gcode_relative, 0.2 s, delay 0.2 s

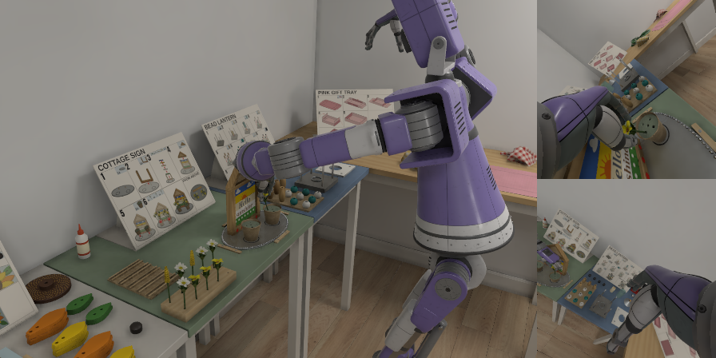R 301 -383 588, 0 0 -100, 100 0 0, 96, tips 15 -12 123, 21 106 124, 4 106 125, -13 107 122. L 550 4 120, 17 -17 -97, -3 98 -18, 28, tips 16 -25 125, 21 -68 126, 5 -68 125, -10 -40 66. Base. Camera -223 1258 799, 48 -79 -39, -86 -52 0

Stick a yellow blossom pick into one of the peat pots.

T2 G91 G1 X0.0 Y0.0 Z0.0 A0.0 B0.0 C0.0 S31.5
T2 M100 (thumb) 0.7 1.6 0.2
T2 M100 (index) 0.0 -1.2 0.1
T2 M100 (middle) -0.2 -1.1 0.2
